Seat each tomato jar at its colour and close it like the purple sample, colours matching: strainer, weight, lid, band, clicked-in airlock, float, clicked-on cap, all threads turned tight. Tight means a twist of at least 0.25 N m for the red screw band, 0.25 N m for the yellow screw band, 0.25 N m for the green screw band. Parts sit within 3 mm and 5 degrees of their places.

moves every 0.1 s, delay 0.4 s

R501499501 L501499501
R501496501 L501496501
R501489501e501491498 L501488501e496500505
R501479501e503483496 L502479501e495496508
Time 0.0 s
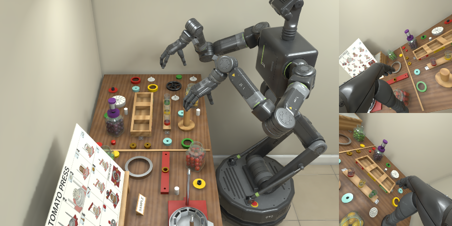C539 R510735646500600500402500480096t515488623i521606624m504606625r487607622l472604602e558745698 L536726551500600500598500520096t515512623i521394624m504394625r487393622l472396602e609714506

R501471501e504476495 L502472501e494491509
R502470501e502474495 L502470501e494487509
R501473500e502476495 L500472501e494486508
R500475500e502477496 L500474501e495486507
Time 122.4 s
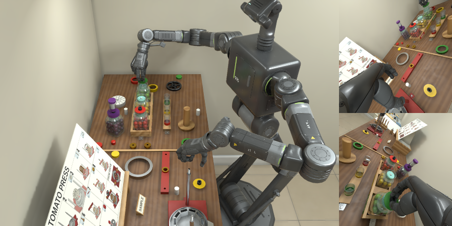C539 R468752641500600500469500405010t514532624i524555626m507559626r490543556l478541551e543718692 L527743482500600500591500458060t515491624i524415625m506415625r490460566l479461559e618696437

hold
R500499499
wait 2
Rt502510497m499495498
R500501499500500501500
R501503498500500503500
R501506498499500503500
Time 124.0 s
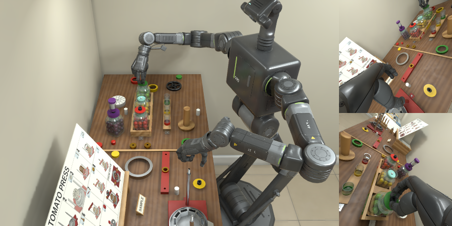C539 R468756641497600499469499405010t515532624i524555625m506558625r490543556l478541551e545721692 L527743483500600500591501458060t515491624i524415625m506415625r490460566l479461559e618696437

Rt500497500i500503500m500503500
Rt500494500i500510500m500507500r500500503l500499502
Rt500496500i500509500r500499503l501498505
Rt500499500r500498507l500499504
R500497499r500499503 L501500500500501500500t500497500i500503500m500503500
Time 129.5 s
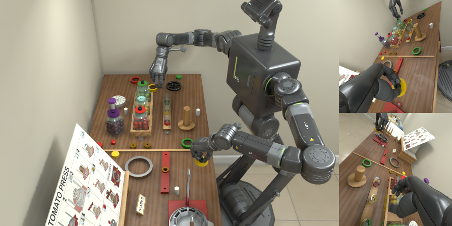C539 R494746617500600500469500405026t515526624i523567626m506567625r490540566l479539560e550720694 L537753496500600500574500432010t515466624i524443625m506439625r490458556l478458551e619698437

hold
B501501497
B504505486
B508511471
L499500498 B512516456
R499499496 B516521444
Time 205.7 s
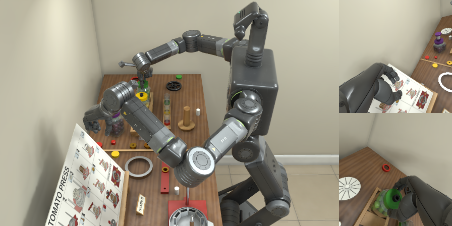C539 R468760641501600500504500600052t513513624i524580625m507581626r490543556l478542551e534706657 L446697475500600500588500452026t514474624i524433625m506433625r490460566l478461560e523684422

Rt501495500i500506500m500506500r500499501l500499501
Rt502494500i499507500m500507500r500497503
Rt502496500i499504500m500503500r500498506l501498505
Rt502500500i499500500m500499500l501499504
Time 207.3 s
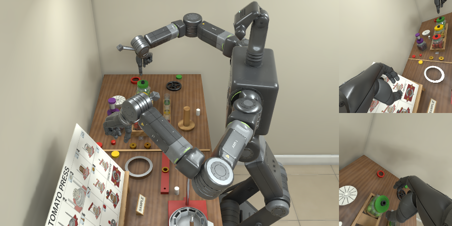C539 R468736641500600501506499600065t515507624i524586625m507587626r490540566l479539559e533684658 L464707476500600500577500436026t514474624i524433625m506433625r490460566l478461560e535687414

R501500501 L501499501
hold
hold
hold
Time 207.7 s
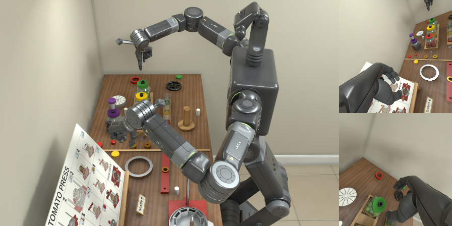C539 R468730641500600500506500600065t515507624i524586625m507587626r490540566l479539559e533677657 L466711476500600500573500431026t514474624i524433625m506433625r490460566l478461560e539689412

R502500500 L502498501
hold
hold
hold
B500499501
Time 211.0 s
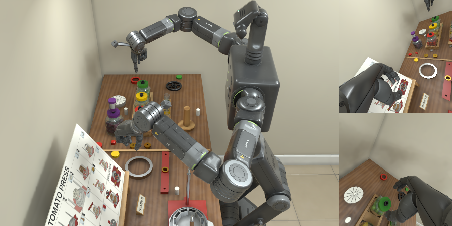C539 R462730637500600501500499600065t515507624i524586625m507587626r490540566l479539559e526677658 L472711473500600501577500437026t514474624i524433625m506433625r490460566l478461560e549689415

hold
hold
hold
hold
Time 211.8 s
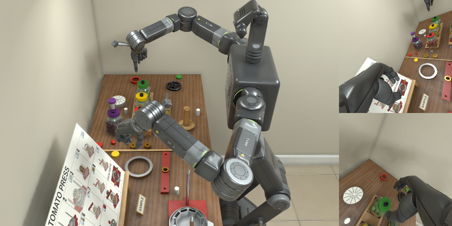C539 R462731638500600501500499600065t515507624i524586625m507587626r490540566l479539559e526677658 L472711474500600500577500437026t514474624i524433625m506433625r490460566l478461560e549689415

B500500470
hold
hold
hold
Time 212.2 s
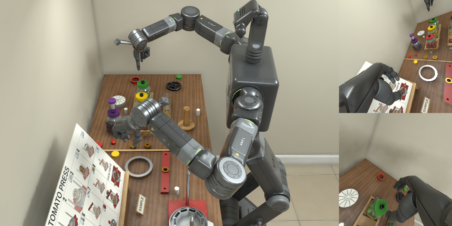C539 R467731644500600501505499600065t515507624i524586625m507587626r490540566l479539559e529677660 L469711479500600500574500433026t514474624i524433625m506433625r490460566l478461560e545689416

hold
hold
hold
hold
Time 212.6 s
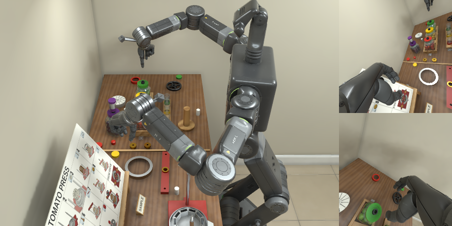C539 R470731649500600500508500600065t515507624i524586625m507587626r490540566l479539559e536677663 L466711484500600500572500430026t514474624i524433625m506433625r490460566l478461560e538689418

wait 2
R500494503500494500500t500498500i500502500m500502499e506491503
R499490507500488500500e510485505
R496493516500483500500m500501500
R494502524500481500500
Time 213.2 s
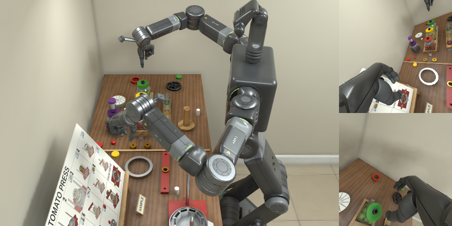C539 R470731648500600501508499600065t515507624i524586625m507587626r490540566l479539559e535677663 L466711484500600500572500430026t514474624i524433625m506433625r490460566l478461560e538689418

R490515533500481500500
R487525538500481501500
R486533541500482501500
R486537540500483501500
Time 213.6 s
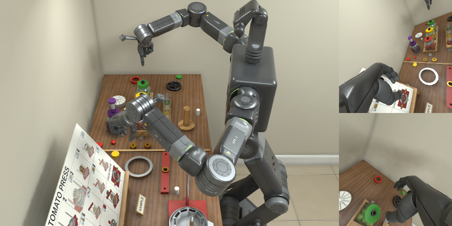C539 R469728651500600501495499600068t515505624i524588625m507588625r490540566l479539559e539673665 L466711483500600500572500430026t514474624i524433625m506433625r490460566l478461560e538689418

R487539538500485500500
R488541537500486500500
R488542535500486501500
R489544534500486501500
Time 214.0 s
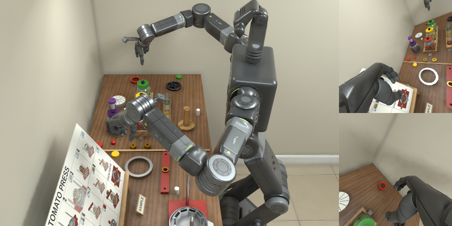C539 R465735662500600500473500596068t515505624i524588625m507588626r490540566l479539559e545678670 L466711484500600500572500430026t514474624i524433625m506433625r490460566l478461560e538689418

R489545532500486501500
R490546530500485501500e494520496
R491546527500484501500
R492543522500483501500
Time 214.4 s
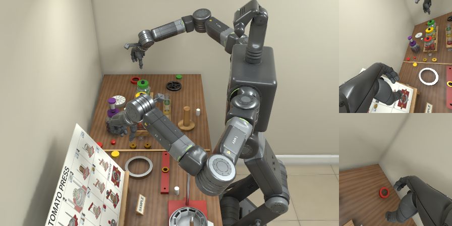C539 R459753679501600500451500587068t515505624i524588625m507588626r490540566l479539559e547686673 L466711484500600500572500430026t514474624i524433625m506433625r490460566l478461560e538689418

R495535515500484501500
R497525509500487501500
R499513503500492501500
R500506500
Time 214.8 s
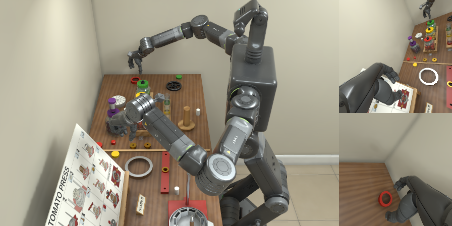C539 R455771691501600500435500576068t515505624i524588625m507588626r490540566l479539559e545695671 L466711484500600500572500430026t514474624i524433625m506433625r490460566l478461560e538688418

R501501499
hold
hold
hold
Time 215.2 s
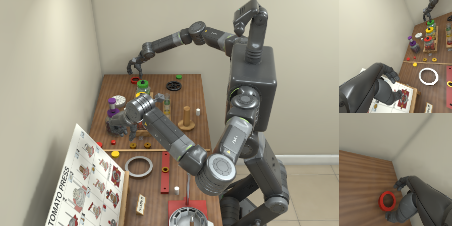C539 R453782695500600500422500563068t515505624i524588625m507588626r490540566l479539559e544702669 L466711484500600500572500430026t514474624i524433625m506433625r490460566l478461560e538688418

R501505499
R501512498t500504500i500497500m500497500
R500516497t500506500i500495500m500495500
R500515499i500495500m500495500
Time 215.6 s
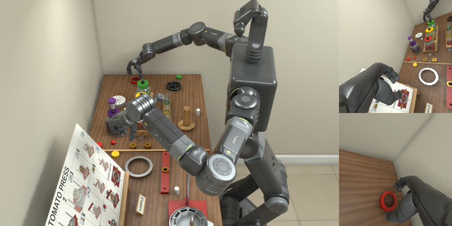C539 R453783695500600500422500562068t515505624i524588625m507588626r490540566l479539559e544702669 L466711484500600500572500430026t514474624i524433625m506433625r490460566l478461560e538688418

R501510499t500505500i500495500m500495500
R501504500t500504500i500495500m500495500
R501501500t500499500i500495500m500499500
Rt500505500i500498500m500497499
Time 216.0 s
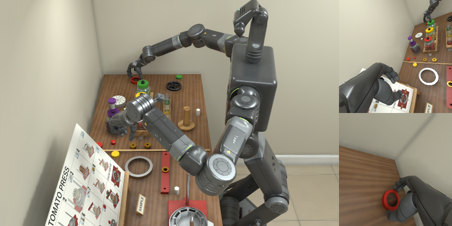C539 R453787694500600500422500562062t515508624i524586625m507585626r490540566l479539559e543704668 L466711484500600500572500430026t514474624i524433625m506433625r490460566l478461560e538688418

Rt501519498i499493499m500492498r500500498l500501498
R501500500t502532494i499488498m499486496r500500497l500500497
Rt503534492i498485497m499484496l501500497
Rt503534492i498483497m500482496r500500497l501501498
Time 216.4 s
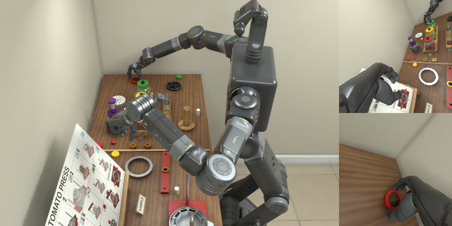C539 R453790694500600500422500562056t515510624i524580625m506582626r490540566l479539559e542706667 L466711484500600500572500430026t514474624i524433625m506433625r490460566l478461560e538688418

Rr500500497l501501498
R502495500l500500498
R502486500500499500500t502534492r500500497l500500498
R501478500500495500500
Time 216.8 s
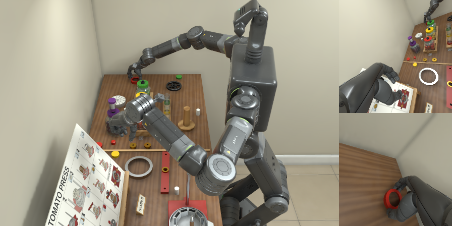C539 R453790694500600500422500562052t515513624i524580625m506581625r490540563l479539557e542706667 L466711484500600500572500430026t514474624i524433625m506433625r490460566l478461560e538688418

R501476498499488501500r500501497l500501498
R502478494499482500500e512487510
R503478491500479500500
R503477487500478500500r499501499l500501499
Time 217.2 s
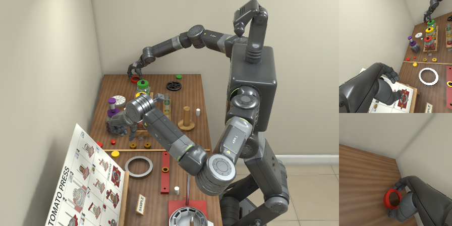C539 R453787694500600500421500562052t515513624i524580625m506581625r491540559l479540554e542705668 L466711484500600500572500430026t514474624i524433625m506433625r490460566l478461560e538688418

R503476483500479500500
R503476479500479500500
R504476476500479500500r500501499
R505475473499479500500
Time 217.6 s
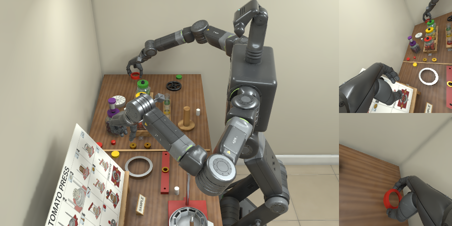C539 R453779692500600500409500541052t515513624i524580625m506581625r491541557l479541552e547700672 L466711484500600500572500430026t514474624i524433625m506433625r490460566l478461560e538689418

R506475470499479500500
R506475467500479500500
R506476464500479500500
R506476461500479500500e503491502
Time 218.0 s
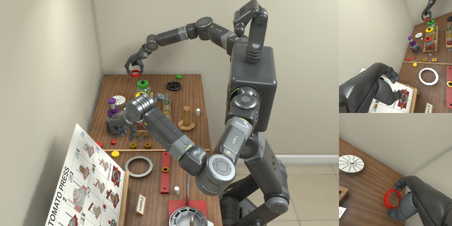C539 R454771685500600500402500517052t515513624i524580625m506581625r490542556l478542551e552697675 L466711484500600500572500430026t514474624i524433625m506433625r490460566l478461560e538689418

R507477459499479500500e501491501
R508477458499479500500
R508478456499479500500
R508480454500479500500
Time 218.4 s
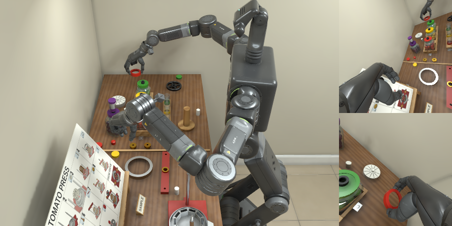C539 R456762672500600500401500489052t515513624i524580625m506581625r490542556l478542551e555695677 L466711484500600500572500430026t514474624i524433625m506433625r490460566l478461560e538689418

R507480452500479500500
R507481453500479500500
R508483453500479499500e487495494
R508485453500479499500e484494492
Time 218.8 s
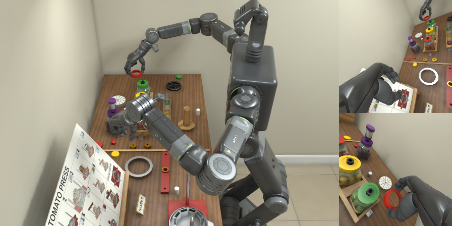C539 R459753656500600500408500462052t515513624i524580625m506581625r490542556l478542551e556692678 L466711484500600500572500430026t514474624i524433625m506433625r490460566l478461560e538688418

R508486453499479500500e483497491
R508487453499479500500e482497490
R508491456499479500500
R507492456500479500500
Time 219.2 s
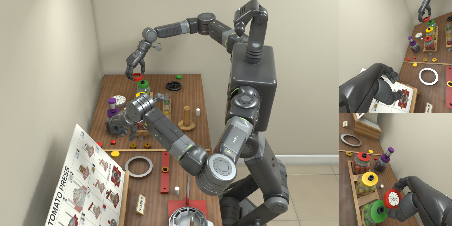C539 R461746638500600500422500437052t515513624i524580625m506581625r490542556l478542551e552691676 L466711484500600500572500430026t514474624i524433625m506433625r490460566l478461560e538688418

R507492458500479500500
R507495460500479500500
R507498463499479500500
R506500466499479500500e479502482
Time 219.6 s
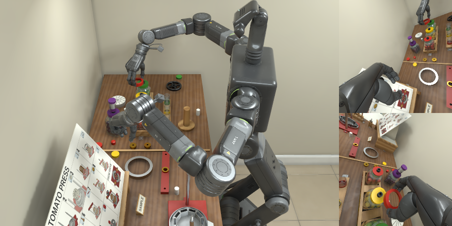C539 R464742617500600500446500416052t515513624i524580625m506581625r490542556l478542551e546690672 L466711484500600500572500430026t514474624i524433625m506433625r490460566l478461560e538689418

R506501468500479500500
R505503471500479500500
R505506474500479500500
R505507478500479500500
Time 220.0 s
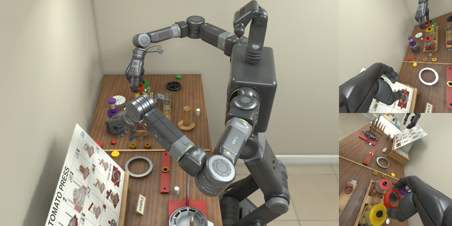C539 R466740602500600500472500404052t515513624i524580625m506581625r490542556l478542551e537691666 L466711484500600500572500430026t514474624i524433625m506433625r490460566l478461560e538689418

R504508482500480500500
R504511486500480500500
R503513489500479500500
R502513492500481500500e488505481
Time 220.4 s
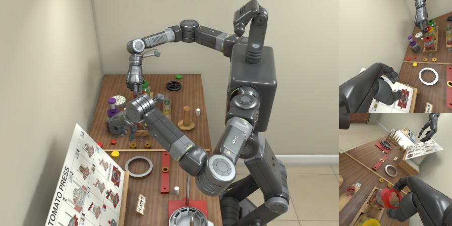C539 R468742590500600500501500400052t515513624i524580625m506581625r490542556l478542551e529693658 L466711484500600500572500430026t514474624i524433625m506433625r490460566l478461560e538688418

R502513496500484500500
R502510499500489500500
R502506501
hold
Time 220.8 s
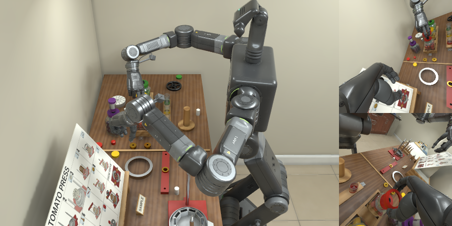C539 R469747585500600500529500404052t515513624i524580625m506581625r490542556l478542551e523696650 L466711484500600500572500430026t514474624i524433625m506433625r490460566l478461560e538688418

hold
hold
hold
R500501501
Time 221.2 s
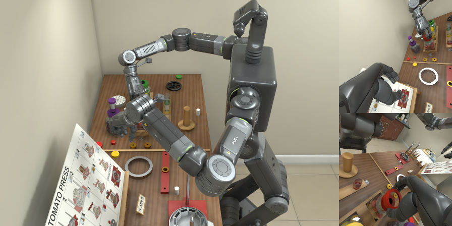C539 R469751584501600500541500409052t515513624i524580625m506581625r490542556l478542551e520698645 L466711483500600500572500430026t514474624i524433625m506433625r490460566l478461560e538688418

R500504501
R500509501
R501512501t501534492m500483496r500501500
R501514501
R502513501
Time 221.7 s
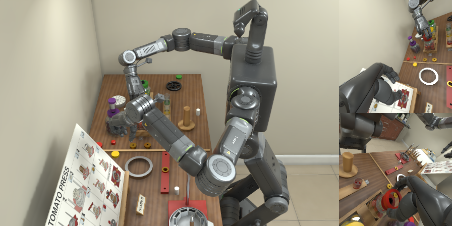C539 R469751584500600500541500409052t515513624i524580625m506581625r490542556l478542551e520698645 L466711484500600500572500430026t514474624i524433625m506433625r490460566l478461560e538688418

R501510501
R501507501
R501503501
hold
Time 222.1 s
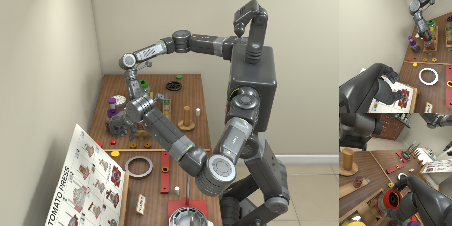C539 R469756584500600500540500409052t514513624i524580625m506581625r490543556l478542551e520700645 L466711484500600500572500430026t514474624i524433625m506433625r490460566l478461560e538688418

hold
R500501501500520500500t503532492m500483496e509497516
R500501501500540500500t503530493i498485498m500485496
R501501502500553501500t503528494i498486498m500485497
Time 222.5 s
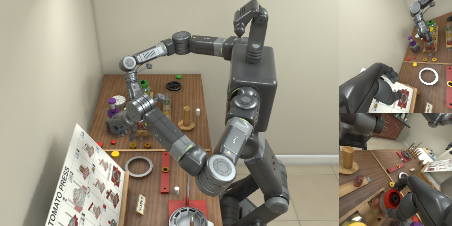C539 R469758584500600500541500409052t514513624i524580625m506581625r490543556l478542551e520702644 L466711484500600500572500430026t514474624i524433625m506433625r490460566l478461560e538688418

R501501502500553501500t502526495m500486497e526485534
R501501502500548500500t501525495i498486498e518471524
R500501502499540500500m500487497e507459511 Le501499500
R500501502500535500500i498487498
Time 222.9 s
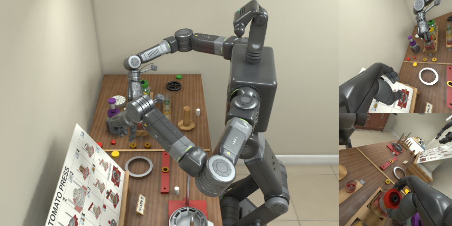C539 R469758584501600500510500400052t515513624i524580625m507581625r490543556l478542551e524701650 L466711483500600500572500430026t514474624i524433625m506433625r490460566l478461560e538689418

R501501502500533500500e501465500
R501501502500532500500t502528494i498485498m500485497
R501501503500531500500t502529494
R501501503500532500500t502530494
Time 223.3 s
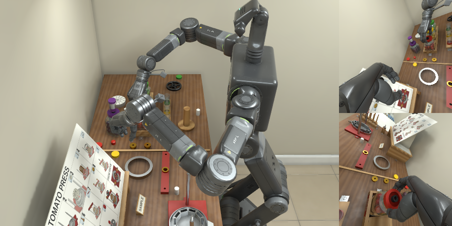C539 R469759583500600500452500412052t515513624i524580625m507581625r490543556l478542551e530692659 L466711483500600500572500430026t514474624i524433625m506433625r490460566l478461560e538688418

R501501502500537500500t502529494
R501501502500543500500i497485498e490510490
R501501502500549500500
R501501502500552500500
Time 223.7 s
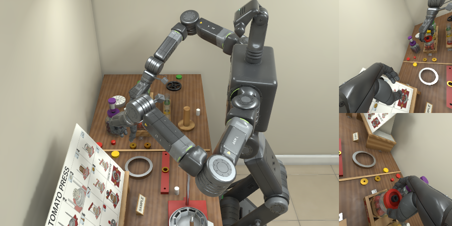C539 R469759583500600500420500440052t515513624i525580625m507581625r490543556l478542551e530682659 L466711483500600500572500430026t514474624i524433625m506433625r490460566l478461560e538689418

R501501502501554500500e474510466
R501501502501555500500
R501501502501555500500e475510458
R501501502500554500500
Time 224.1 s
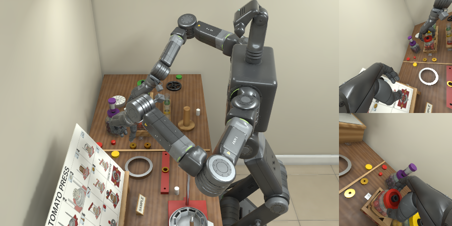C539 R469759584500600499400500493052t515513624i524580625m507581625r490543556l478542551e527685656 L466711484500600500572500430026t514474624i524433625m506433625r490460566l478461560e538689418

R502501502500538500500
R502501502500519500500
hold
hold
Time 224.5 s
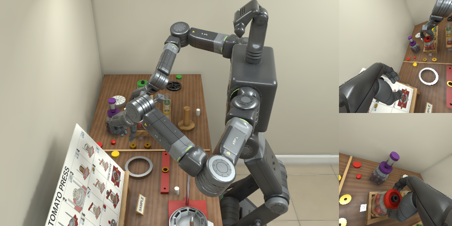C539 R469759583499600500421500561052t515513624i524580625m507581625r490543556l478542551e518690642 L466711483500600500572500430026t514474624i524433625m506433625r490460566l478461560e537689418

hold
R502501502500499499500t502517497i499491499m500491498
R501501502500494499500t500503500i500499500m500498500
R501500502500475499500t500499500i500501500m500501500e507490516
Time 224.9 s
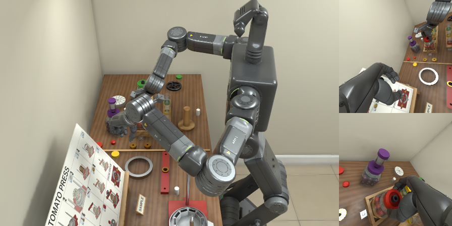C539 R469759584499600500438500579052t515513624i524580625m507581625r490543556l478542551e515692635 L466711484500600500572500430026t514474624i524433625m506433625r490460566l478461560e538688418

R501500502500455500500t499499500i500502500m500502500
R502500502500442500500t499499500i500502500m500502500e523486542
R502499502500439500500t499499500i500503500m500503500
R502498501499439500500t500498500i500503500e528489539 Le501501500
R502498500499441501500t500498500i500502500m500501500e525486531
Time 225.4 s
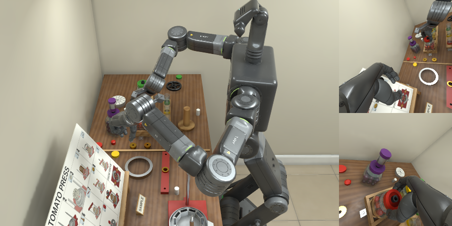C539 R469759584500600500434500575054t515511624i524580625m507581625r490543556l478542551e515691637 L466711483500600500572500430026t514474624i524433625m506433625r490460566l478461560e538688418

R501497500499448501500t500499500r500498504l500499503e517479518
R501498500499458501500t500501500r500499503
R501498501499465500500r500499503
R501498501499468500500r500498504l501498503
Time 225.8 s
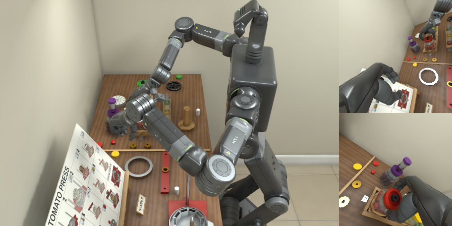C539 R469760584501600500401501511060t515509624i524583625m507584625r490543556l478542551e525687653 L466711484500600500572500430026t514474624i524433625m506433625r490460566l478461560e538689418

R500497501499470501500t500501500l501498503
R500499501500471501500r500498503l501499503e501517504
R501499501500471501500r500500502l500500502e501534506
R502500501500469500500r500500502l500500502e500543503
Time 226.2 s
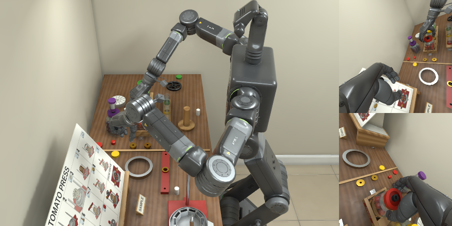C539 R469760584501600500414501448061t515508624i524584625m507584625r490542559l478541554e530680658 L466711483500600500572500430026t514474624i524433625m506433625r490460566l478461560e538689418

R502499501500462500500e496547495 Le501499500
R501499501500454500500t500502500i500498500m500499500r500501502l500500501
R501498501499447500500t500505500i500495500m500495500
R501500500499443500500t500505500
